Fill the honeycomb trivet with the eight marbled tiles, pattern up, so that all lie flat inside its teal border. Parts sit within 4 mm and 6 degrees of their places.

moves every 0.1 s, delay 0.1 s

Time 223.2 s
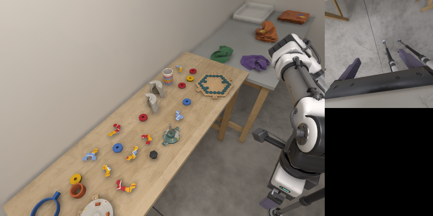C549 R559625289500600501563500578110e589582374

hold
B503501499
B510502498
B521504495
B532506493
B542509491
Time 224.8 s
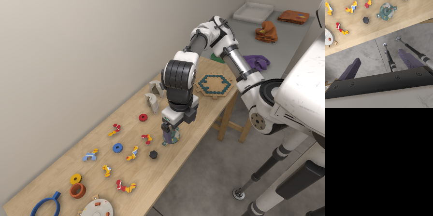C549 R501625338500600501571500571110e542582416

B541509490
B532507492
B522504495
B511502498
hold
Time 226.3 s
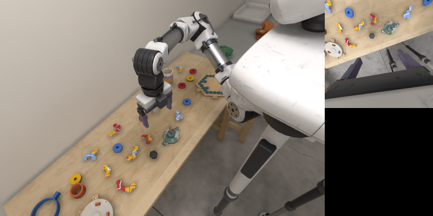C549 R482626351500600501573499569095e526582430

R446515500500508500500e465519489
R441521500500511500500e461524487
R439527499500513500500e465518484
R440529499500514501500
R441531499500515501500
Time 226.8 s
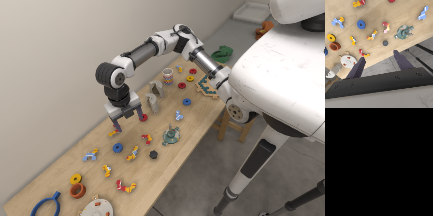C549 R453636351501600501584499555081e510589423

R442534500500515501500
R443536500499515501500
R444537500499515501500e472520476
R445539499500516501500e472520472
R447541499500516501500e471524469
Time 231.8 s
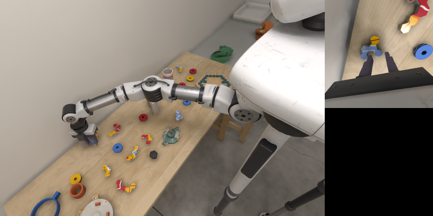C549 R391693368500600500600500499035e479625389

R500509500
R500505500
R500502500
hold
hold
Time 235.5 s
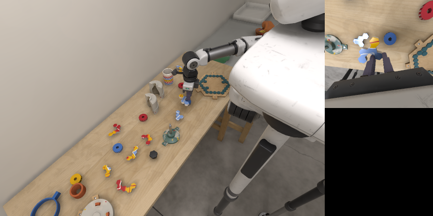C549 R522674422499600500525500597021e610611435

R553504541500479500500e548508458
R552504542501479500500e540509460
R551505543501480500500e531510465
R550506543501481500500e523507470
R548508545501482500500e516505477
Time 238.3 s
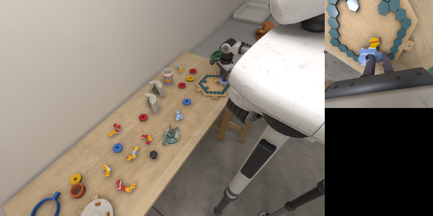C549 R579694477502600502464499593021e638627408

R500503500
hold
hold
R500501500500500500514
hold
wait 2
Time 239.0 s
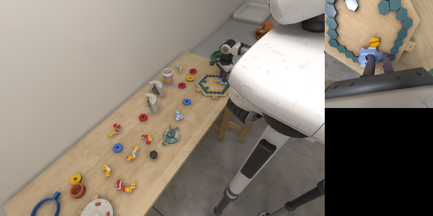C549 R579695477502600502464499593021e638627409

hold
hold
R500497500
R500491500
R495483497
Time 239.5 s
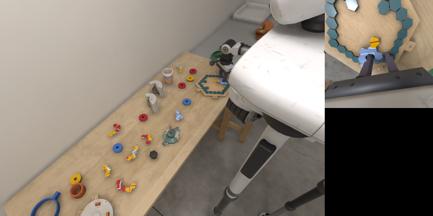C549 R579695477502600502464499593035e638627409

R484476490
R470474482500499500500e496485507
R457478474
R449484467499498500500
R447489464499496500500e484493520
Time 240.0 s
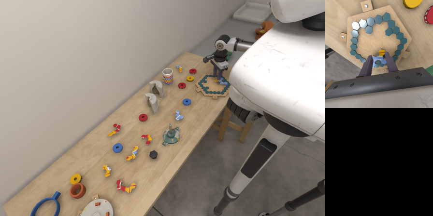C549 R565683468502600502463499593035e637622411

R447491463500495500500e482493522
R447493462500494500500e478495525
R447494461499494501500e474496527
R447495461499493501500e467497530
R448495461499493500500e462498532
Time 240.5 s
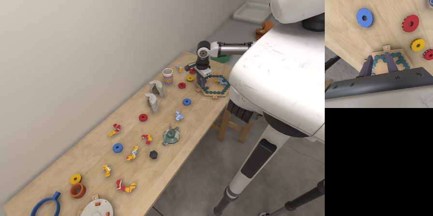C549 R537679448502600502454499589035e626619423

R449496460499493500500e457498532
R449498459499493501500e454498530
R449498458500493501500e447497529
R449498457500493500500e440498528
R450498457499493500500e436499524
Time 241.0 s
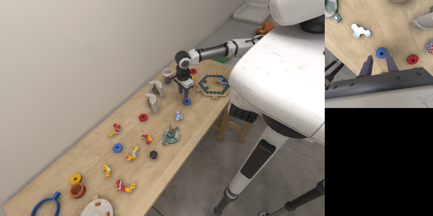C549 R510677426501600502443499582035e602617439

R450500457499493501500e435501519
R451500457499493501500e432500513
R451500456499493501500e429499507
R452501455499494500500e427501501
R452501454500493500500e428501496
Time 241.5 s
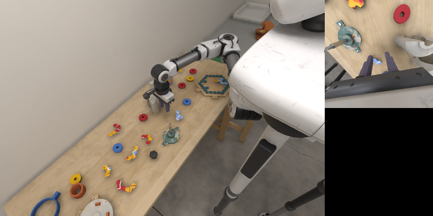C549 R484677402501600501433500574035e566616448

R453502454500493501500e431501490
R453501454500493501500e434501485
R454502453499493501500e436501479
R455503452499493500500
R455504452499493500500
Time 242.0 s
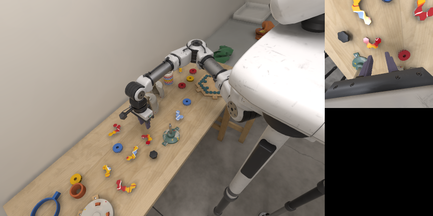C549 R459678378501600501424500565035e529616441

R455504452499493501500e444503465
R456506452499494501500
R457506451500494501500
R458508451500495501500e455506455
R458510451500496501500e459505452
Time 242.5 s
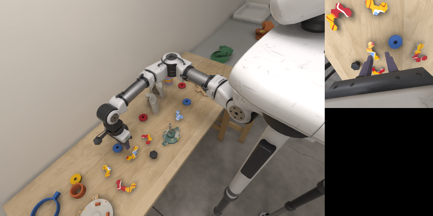C549 R437681351501600500417500556035e499619422

R459513451499497500500
R464516454499497500500
R472519464e479510461
R481519476e486507471
R490516490
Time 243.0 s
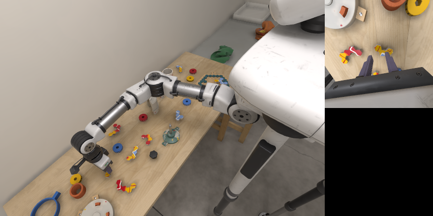C549 R420688330501600500415501552035e481624396

R497511498
hold
hold
R499500501
hold
hold
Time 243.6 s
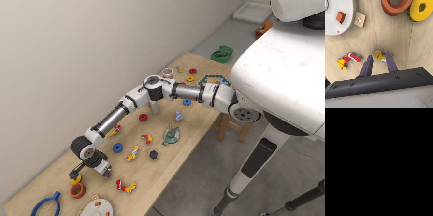C549 R417693327500600500415500552035e480626393

hold
R501502499500499500500
R501506498
R501510498500499500500
R501511499
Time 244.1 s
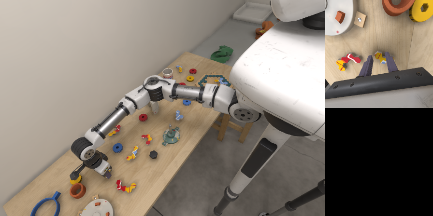C549 R417694326500600500414500551035e480627392

R501508500
R500505500
hold
hold
hold
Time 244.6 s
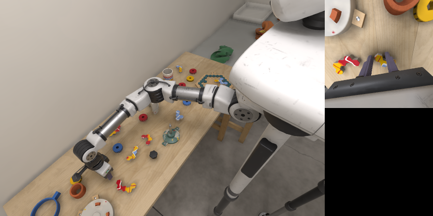C549 R418697326500600500414500551035e480629392

R500500500500500500477
hold
hold
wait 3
R500496500
R500490501
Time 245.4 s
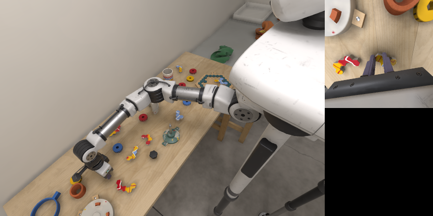C549 R418698326500600500414500551021e480629392

R505481506
R514473514e509485521
R525470525500502500500e516481533
R535472535500505500500e524484544
R541478541500508500500e531487549
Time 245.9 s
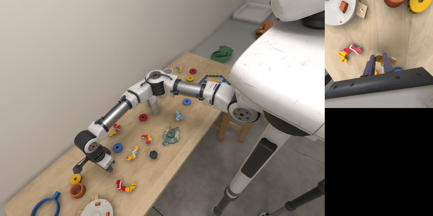C549 R423687332500600500414500552021e483623400

R543483544500510499500e537489548
R544486545501513499500e540491546
R545489545501515499500e544494544
R545490545500517499500e548494541
R546494546500518499500e552496538
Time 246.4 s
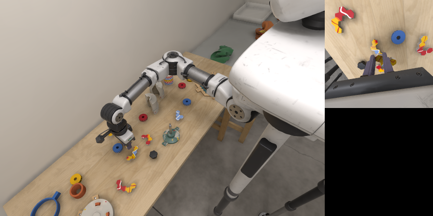C549 R445678355499600500427499568021e503617425

R545494546500518499500e556494534
R545495546500518499500e559496530
R545496546500518499500e563498526
R545497546500518500500e567498521
R545498546501518500500e569498516
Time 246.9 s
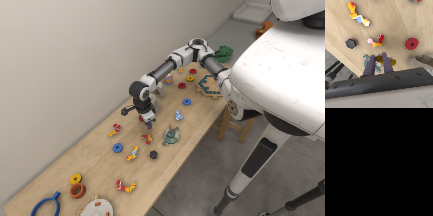C549 R469675379500600500452500588021e534616443

R545498546501518499500e570498510
R545499546500518499500e572500504
R545500545500518499500e575501499
R545500545500518500500e571501491
R545500545500518500500e570501486
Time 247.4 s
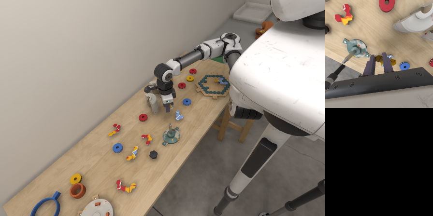C549 R490674401500600500480500598021e572616448

R544500545500518500500e566502481
R545502545500517499500e560503477
R545503546501517499500e555501474
R544503546501518499500e549502473
R544503545500518500500e544502472
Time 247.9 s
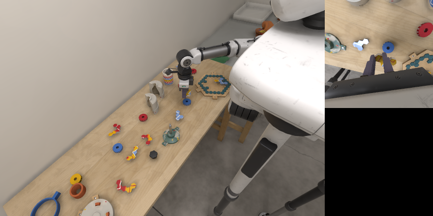C549 R516675428500600500516500599021e606617437

R544504545500518500500e539502472
R545505545500517500500e531502474
R544506545500517499500
R544507545501515500500
R544508544501513500500e517504483
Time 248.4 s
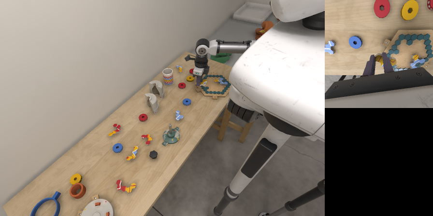C549 R539677452500600499546501589021e626619423

R544510544500511500500e512503487
R543513544500508499500e508505492
R537517539501505500500
R528520529
R517519518
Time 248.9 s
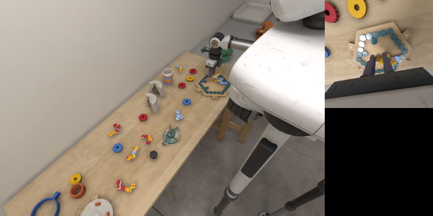C549 R561684475500600499561501579021e632623417

R507514508
R501509502500500499500e499500501
hold
hold
hold
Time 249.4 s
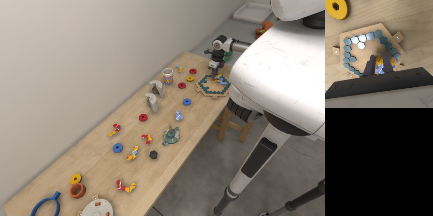C549 R566690479500600500562500579021e632625417

hold
hold
hold
R500500500
R500501500
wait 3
R500501500
R500504499
R500506499
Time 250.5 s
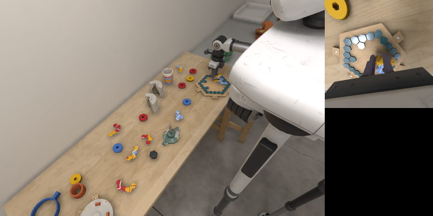C549 R566691479500600500562500579021e632626417

R500505500
R500504500
R500505500
R500505500
R500505500
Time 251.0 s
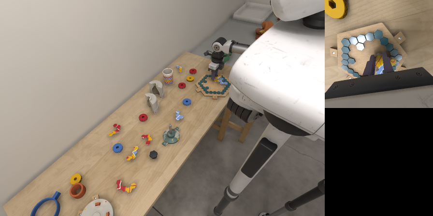C549 R566693479500600500562500579021e632627417

R500505500
R500505500
R500503500
hold
hold
